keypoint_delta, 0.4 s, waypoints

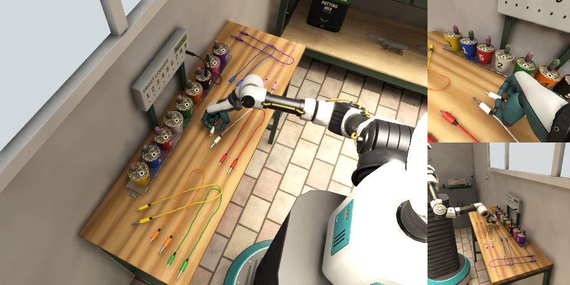R -10 1032 659, -15 90 -41, -94 0 33, 0, tips 17 35 106, 19 55 108, 6 45 62, -10 42 56, -22 42 51. Base. Camera 1064, -1 86 51, 100 1 0

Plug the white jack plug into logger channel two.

R519445476471500509471500527t502514493i503486491m500500500r499501500l501499500 B500500500
